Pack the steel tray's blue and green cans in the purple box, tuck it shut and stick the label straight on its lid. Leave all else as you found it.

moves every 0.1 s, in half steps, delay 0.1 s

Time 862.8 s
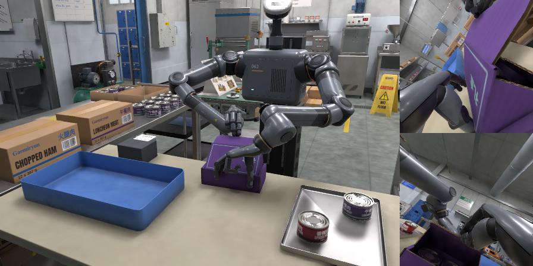C519 R532593518493551414481415451000t517541623i524551625m506549623r487540563e473565626 L525618478477596483594517471090t517507623i528400625m506400625r487460567e625578532

R497510492r500501499
hold
Rr500500501
Rr500500501
R498504494
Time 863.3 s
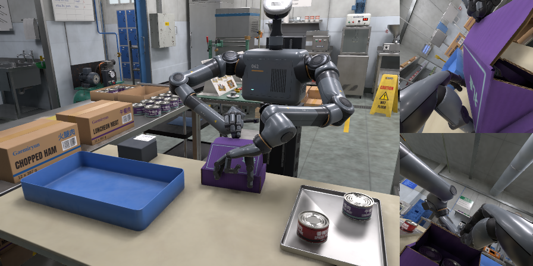C519 R532594518493551414481415451000t516540624i524551625m506549624r487541562e473566625 L525618477477596483594517471090t516507623i528401625m506400625r487460567e625578532

R497508492501498502500
R495514491501496502500 Li500499500
R494516487
R491520486 Lt502499500
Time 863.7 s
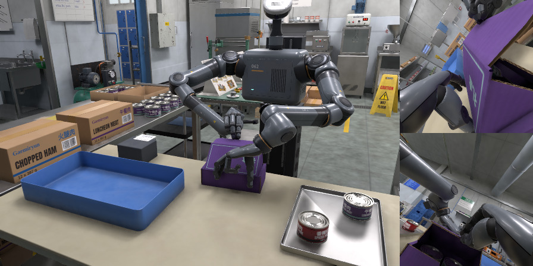C519 R531596517494551414482415451000t516540624i524550625m506549624r487541563e473566625 L524618477477596483594517471090t516507623i528400625m506400625r487460567e625578532

R493522485 Lt502499501
R492522484
R492522484
R492522484 Lt503499500
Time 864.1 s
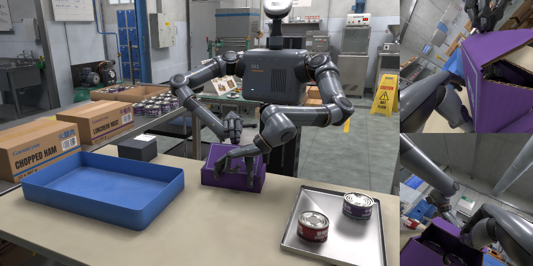C519 R530600515494551414482415450000t516539624i524550625m506548623r487541563e474568624 L525618477477596483594517471091t516507624i529400625m506400625r487460567e625578532

R494514489 Li500501500
hold
Rt501509497i500495498m500498499 Lt502501500
Rm500497499
R497502497t502511496i500494498
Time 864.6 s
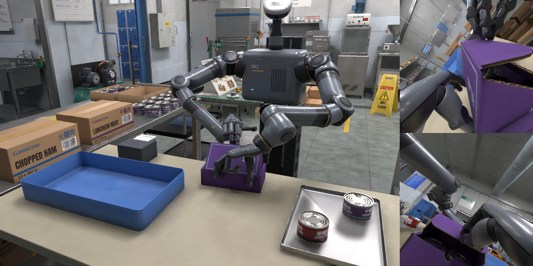C519 R530602514494551414482415450000t516539624i524550625m506548623r487541563e475569624 L524618477477596483594517471089t517505624i528401625m506400625r487460567e625578532

R494510489t502512496m500496499r500500499e502498493
R491520480t502513495i499493497m500496498e506500487 L499502503
R489522474t502514495
R487520473t501509498i500498499m500501500 Li500499500
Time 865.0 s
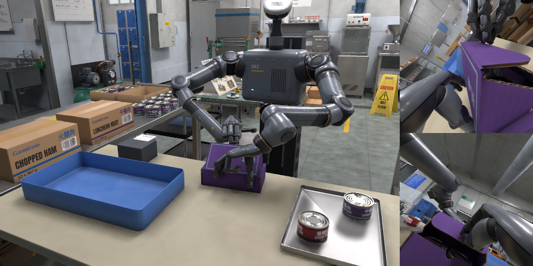C519 R529603512494551414482415451000t516540624i524549625m506546623r487541562e475569622 L524618477477596483594517471090t517506624i528401625m506400625r487460567e625578531

R487516475t502513496i500496498m500499499
R489510478t502513495i500495497r500500499 Lt501500500
R499500504t501511496i500495498m500498499
R510488530t502513495i499493497m500497498
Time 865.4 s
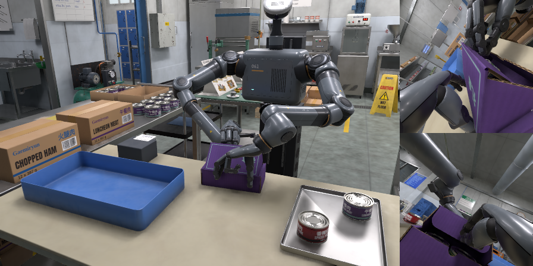C519 R527607507494551414482415451000t517541623i524551625m506548623r487541562e477571620 L524618477477596483594517471090t517507624i528400625m506400625r487460567e625578532

R516474541t502517493i499491496m500495497e484486520
R516466541t502515494i499492496m500496497r500501498e483482518 Lt500500501
R515468539t501506498i500497499m500499500r500501497e484484520
R514472535t500501499i500499500m500502501
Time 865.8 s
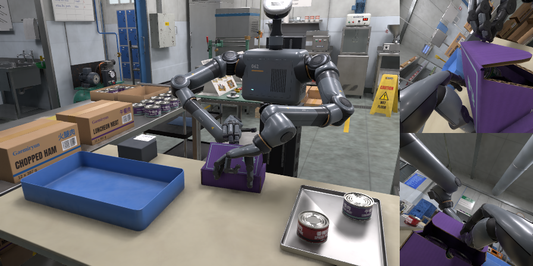C519 R530602515494551414482415450000t516542623i524551624m506548623r487541560e474569624 L524618477477596483594517471091t517507624i528400625m506400625r487460567e625578531

R508480525r500500499
R504490513r500500501 Lt500498500i500502500m500502500
R501498504r500500502 Lt500494501i500504501m500504500r500500498
Lt500490502i500506501m500506500r500500497
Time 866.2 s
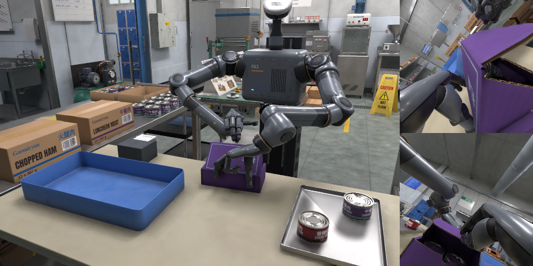C519 R532598520494551414482415450000t516541623i524552625m506550624r487542559e473567627 L524618477477596484594517471089t517507624i528401625m506401625r487460567e625578532

R502500499r500499502 L502500499i500504501m500504500
Lt500496501m500501500r500500497
R500498500502500499500 Lt500502500i500499500m500498501r500500497
R499486498511504503500t500496500i500504500m500506501r500500502 Lt500505499i500498500m500497500r500500497
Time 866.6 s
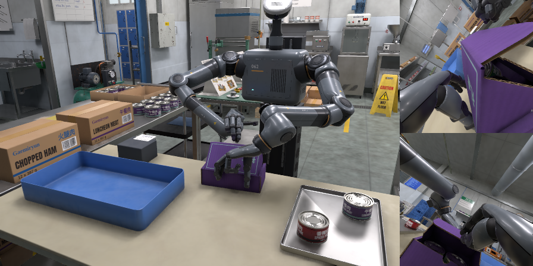C519 R532598520494551414482415450000t516541623i524552625m506550624r487541561e473567627 L524618477477596484594517471076t517497626i528405626m506405625r487460563e625578532

R501472497520508508500t500486501i501512501m500515501r500500504 Lt500505499i500498500m500497500r500499498
R503466495525510511500t500480501i502519501m500519501r500499505 Lt500504499i500498500
R501468491525510511500t500482500i502518500m500518500e501462477 Lt500503499m500498500r500500501
R499476484525508513500t500490500 Li500499499r500500502
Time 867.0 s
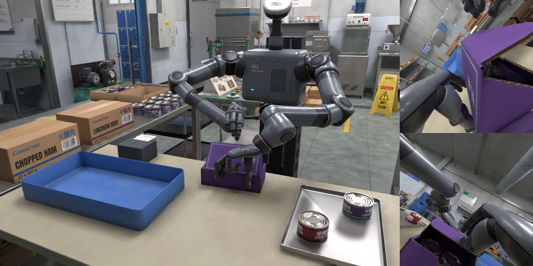C519 R532593519486563423484422439024t516526624i525566626m506566625r487540565e472561624 L524618477477596483594517471085t517503625i528402626m506402625r487459560e625578532

R497484478528506514500r500500501 Lr500500503
R494488470527504512500 Lt500501500
R492490465525502513500 Lt500501500
R492494465525502513500 L499500503t500501500r500500501
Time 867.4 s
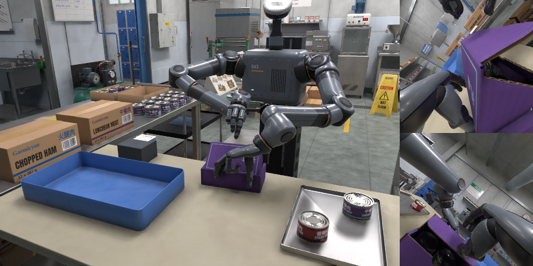C519 R531590515478574436488433427038t516519624i526574625m506574624r487540567e474556619 L525618477477596483594517471087t517504624i528402625m506401625r487459563e625578532

R491498465525502513500
R493510473515502508500e515480474 Li500499500r500501501
R494522483
R494528487502500499500 Lr500500501
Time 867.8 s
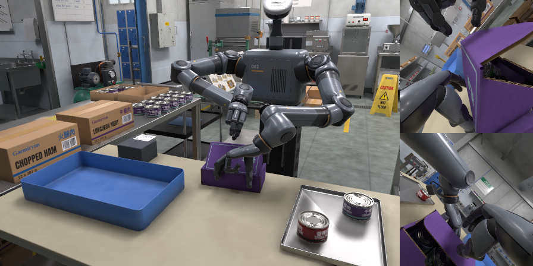C519 R529591508471581449492445417038t516519624i526574625m506574624r487540567e477550613 L524618477477596483594517471088t516506624i528401625m506401625r487459564e625578532

R494526487504500499500
R494524487505500496500t501500500 Lt500499500
R495524485505500496500 Lr500500499
R495520485505500496500t501501500
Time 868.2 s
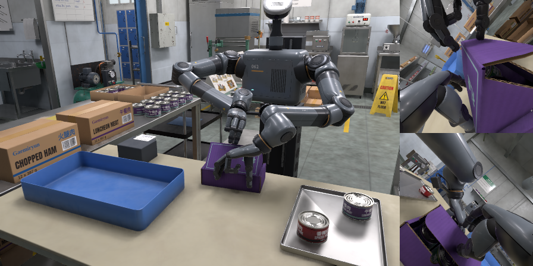C519 R528597505472583452491448415038t516519624i526574625m506574624r487540567e479553611 L524618477477596483594517471087t516505624i528401625m506401625r487459565e625578532

R494516487507500496500
R495510491505500496500 Lt500501500
R496506495
R499504496 L500500500r500500501
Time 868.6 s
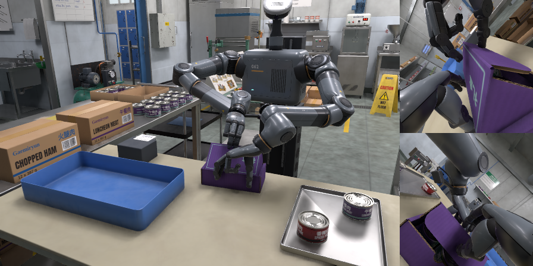C519 R527600503474586455490451413039t517518624i526574625m506574624r487540567e479553610 L524618478477596483594517471088t516505624i528401625m506401625r487460564e625578532

Rt500502500
Rt500503500
Lt501499500
R499504498502500499500t501503500 Lr500500499
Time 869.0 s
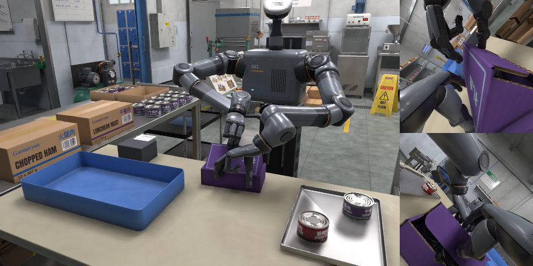C519 R527600503474586455489452413039t517518624i526574625m506574624r487540567e479553610 L524618478477596483594517471088t516506624i528401625m506401625r487460565e625578532

R499510496505500496500
R498514494511500494500t501503500
R499518496516500491500e503488495 Lt500501500
R500518500516500491500
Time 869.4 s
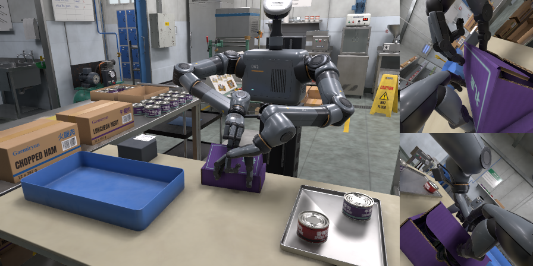C519 R527602503477589461488457410038t517519624i526574625m506574624r487540567e480552609 L524618478477596483594517471087t517504624i528401625m506401625r487460564e625578532

R499518504512500492500 Lt500501500r500500501
R502518506509500495500
R503518508511500494500t501503499
R502518506510500492500
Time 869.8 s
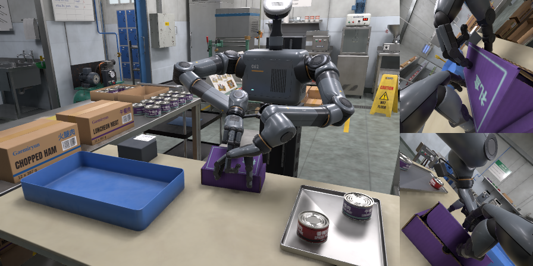C519 R527606504482593469486467407038t517519624i526574625m506574624r487540567e480552609 L524618478477596483594517471088t516506624i528401625m506401625r487460565e625578532

hold
R501508502504500499500 Lt500499500
Ri500498499 Lr500500499
Rt500502500
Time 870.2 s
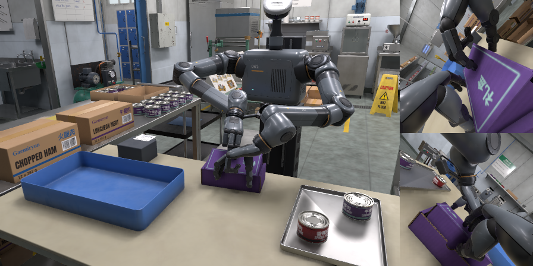C519 R527608505485595472485470406038t517520623i526576625m506574624r487540567e480552609 L524618478477596483594517471088t516505624i528401625m506401625r487460565e625578532

R501506502t500498500i500501499m500503500
R502510512501498496500t500496500i500502500m500505500 Lt500501500
R503516522501498491500t500496500m500505500 Lr500500501
R506520525497498492500t500497500m500502500
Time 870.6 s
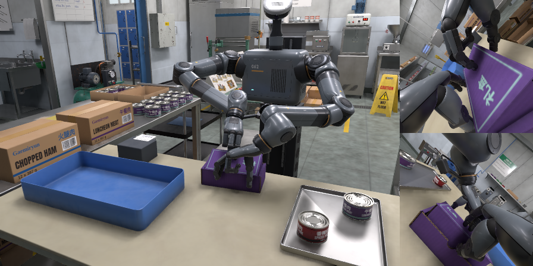C519 R528609506487595473485471406044t517518623i526579624m506578625r487540567e478553611 L524618477477596484594517471088t516505624i528401625m506401625r487460564e625578532

R508524525495498497500 Lt501501500i500499500m500499500r500500502
R507526521496500499500e497518509 Lr500500502
R504520511i500497500e497506505 L500500500
R501510504500500500500i500496500m500498500
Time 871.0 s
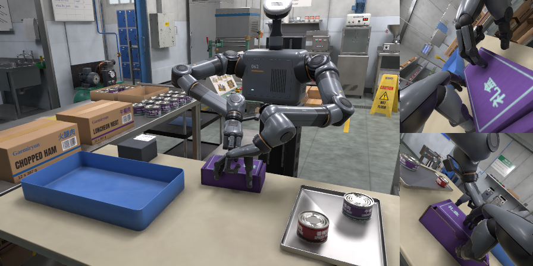C519 R529612510489595470485468406047t517516623i527580625m506580625r487540567e477556614 L524618478477596483594517471090t517506624i528400625m506400625r487460566e625578532

R501504502
Rm500498500
R500500500500500500500i500496500m500498500
hold
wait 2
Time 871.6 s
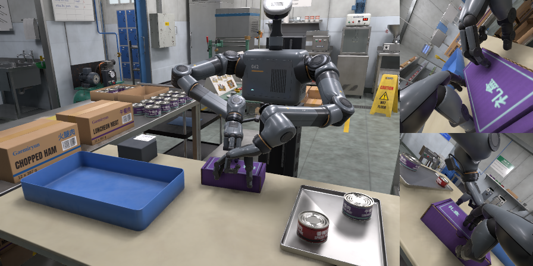C519 R529613510489594469485468407045t517516623i526578625m506577625r487540567e477556614 L524618478477596483594517471090t517506624i528400625m506400625r487460567e625578532

Rm500501500
R501504502
R501510504
R502516506
hold
R501506502503500501500
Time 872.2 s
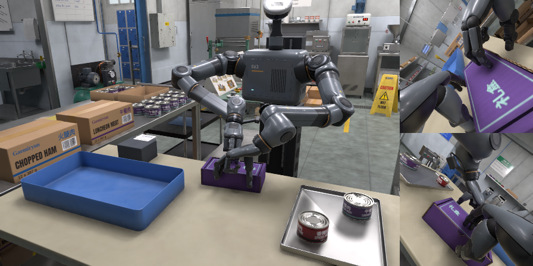C519 R529615511489594469485467407046t517516623i526578625m506578625r487540567e477557614 L524618478477596483594517471090t517506624i528400625m506400625r487460567e625578532

hold
hold
R492472503t500503501i500495500m500496500 L497492497
R481440506502498499500t500509501i499490500m500490500 L495484491i500501500
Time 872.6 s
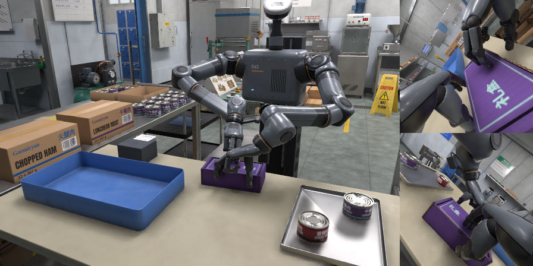C519 R529613511489595470485468406044t517516623i526576625m506578625r487540567e477556614 L524617477477596483594517471090t517506624i528400625m506400625r487460567e625578531

R456430513504486492500t500503500i500499500m500498500e466444549 L499474490
R432444525505474484500t500513498i500495499m500494499r500500498e454438578 L503468491500502500500i500500499
R409458537503468478500t500503500i500495500m500496500r500501500e454442604 L505462490i500499500
R395470545497468478500t500503500i500495500r500500501e462452614 L508462491
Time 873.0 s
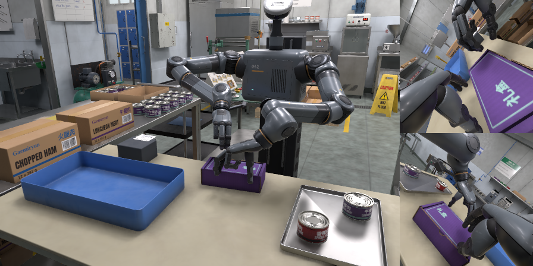C519 R519602515500596471495471404029t517526623i526571624m506571624r487540566e471547624 L524612475477596484594518470089t517507624i528401624m506400625r487460567e624576530

R392476555481478481500i500499500m500499500r500500501e470490626 L513462496502498499500
R403482562470490487500t501512497i500495498m500494498r500500498 L519466500503494501500
R425492561471502495500t500501500i500499500m500498500r500500499 L520476502505492503500
R447496551473508501500t500503500i500498500m500498500 L514482504506492504500
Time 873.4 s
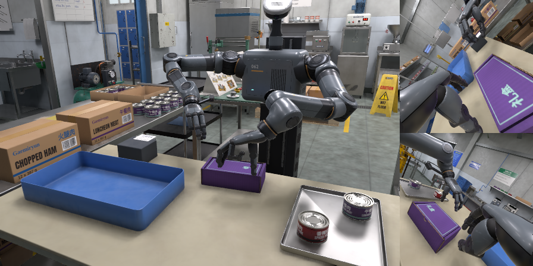C519 R498596526515590458503457410018t518531622i525566624m506566624r487540566e464545649 L527605475477596484595518473090t517507624i528400625m506400625r487460567e627573529

R458498544473512501500t499494501i500502501m500502501r500500501 L514490504508490506500
R458498546472516503500t499497501r500500501 L514492504508490506500
R459498549472518505500i500501500 L515488506508490506500
R458496552472522505500 L516488509508488506500
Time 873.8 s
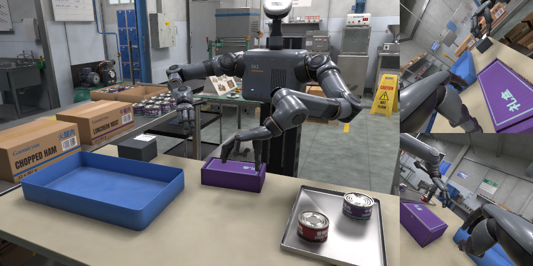C519 R488595535508579440496440420023t517527623i525567625m506567624r487540566e467562668 L530602475474596488595523481090t517507624i528400625m506400625r487460567e632574530

R451490563470528506500 L520486510510486505500
R442486578471534508500e589606591 L525486511513484506500
R435478589480538509500e584568588 L527482512513484508500
R434472592491538509500e564524580 L528482514511484509500
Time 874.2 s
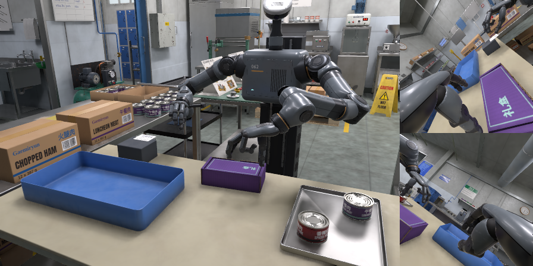C519 R475590552487565425482424438023t516527624i525567624m506567624r487540567e485586691 L535598478470595493595529495090t517507624i528400625m506400625r487460567e641577531

R436468587499536509500e540484571 L525484513511486507500
R442468578503532508500e521456563 L523488511511486507500
R459476556504522505500e510460543 L515490508508490506500
R478488528503512501500 L508496504505494503500
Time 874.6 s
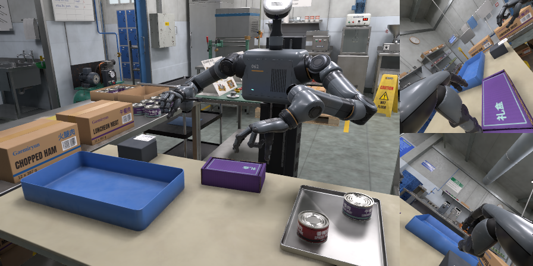C519 R463584567469564429474423442023t516527624i525567624m506567624r487540567e490581702 L540596481466594497594534506090t517507624i528400625m506400625r487460567e647578533

R489496510
hold
hold
hold
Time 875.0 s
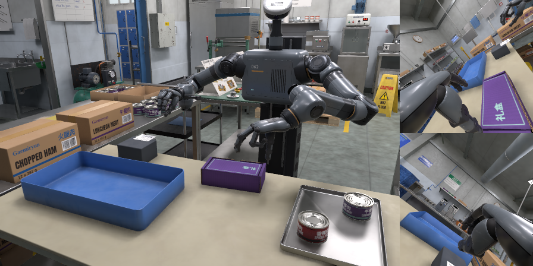C519 R461583569467564431472423442023t516527624i525567624m506567624r487540567e491579705 L540595481466594497594534508090t517507624i528400625m506400625r487460567e648579534

hold
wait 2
R498502501 L498500501
hold
hold
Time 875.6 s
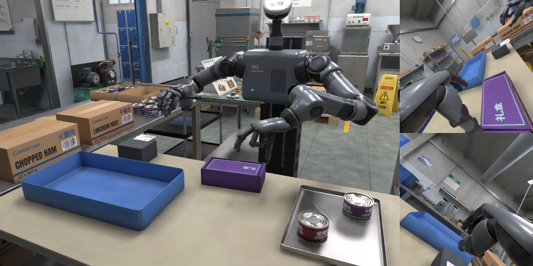C519 R461584569467564431472423442023t516527624i525567624m506567624r487540567e491579705 L540595481466594497594534508090t517507624i528400625m506400625r487460567e648579534

hold
R473528515495500504500
R447556530489500506500
R437574538485500507500
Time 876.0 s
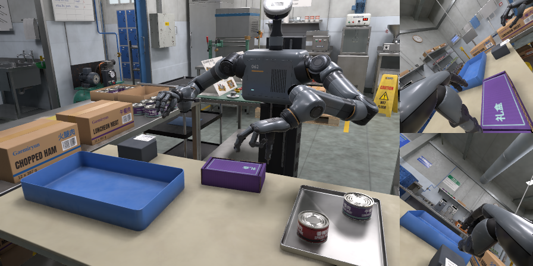C519 R457587571466562429473422444023t516527624i525567624m506567624r487540567e494583705 L540595481466594498594534508090t517507624i528400625m506400625r487460567e648579534

R438574535485500507500
R442574528487500506500
R447568518489500506500
R458552495492500503500
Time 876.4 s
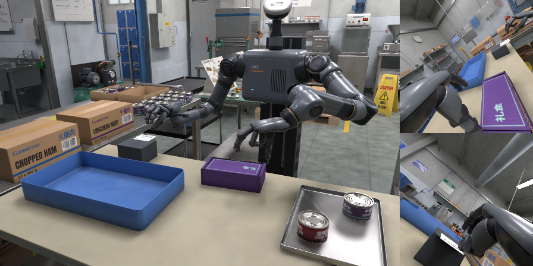C519 R444602578463553424478415452023t516527624i525567624m506567624r487540567e519610694 L540595481466594497594534508090t517507624i528400625m506400625r487460567e648579534

R470534474
R480518466
R486508471
R492500484
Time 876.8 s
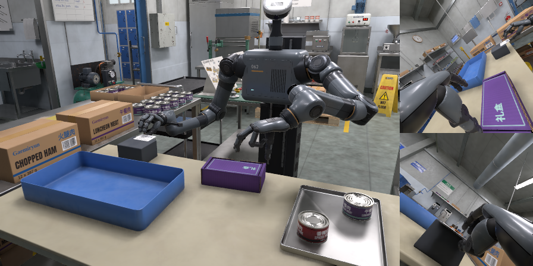C519 R438609573462550422478414455023t516527624i525567624m506567624r487540567e522616682 L540595481466594497594534508090t517507624i528400625m506400625r487460567e648579534

hold
hold
hold
hold
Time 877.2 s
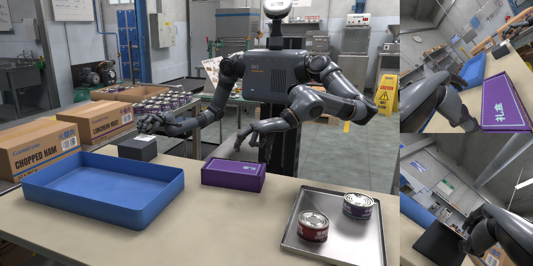C519 R437609571462550422478414454023t516527624i525567624m506567624r487540567e520616681 L540595481466594497594534508090t517507624i528400625m506400625r487460567e648579534

R500498500501500504500t500506500i500496500m500495500
R500498500502500506500
Rt500506500i500496500m500495500
R500498500501500502500t500505500i500496500m500495500
Rt500505500i500496500m500495500
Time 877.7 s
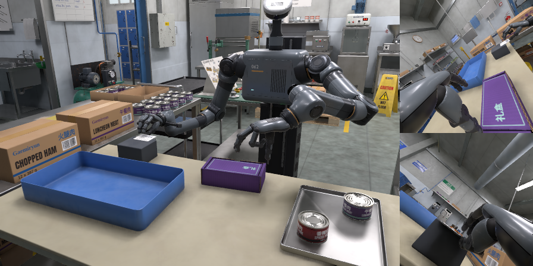C519 R437609571461550423480414454013t516533624i525563624m506562625r487540567e520616680 L540595481466594497594534508090t517507624i528400625m506400625r487460567e648579534

Rt500505500i500496500m500495500
Rt500505500i500496500m500495500
Rt500506500i500496500m500495500 Lt509495501i500496499m500498500
Ri500496500m500495500 Lt539472499i501486494m500487499r500501510
